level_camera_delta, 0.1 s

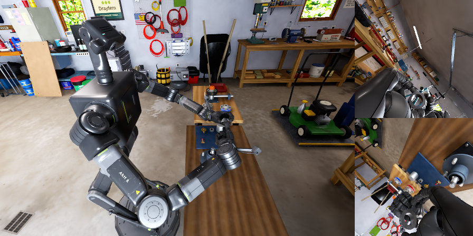R 211 478 603, 6 -34 94, 19 93 32, 58, tips 15 11 124, 23 84 126, 7 83 126, -10 40 66, -21 39 59. L 216 471 630, -17 -27 -95, -98 16 13, 21, tips 15 -21 124, 16 -68 125, 7 -45 63, -10 -43 56, -22 -42 51. Base. Camera 776, -3 57 82, 100 4 0

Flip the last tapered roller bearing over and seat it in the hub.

R501496510500500500499t500500500i500500500m500500500r499500500l500500500 L500500500499500500485t503476494i502522493m500500500r500500500l501500500 B500500500
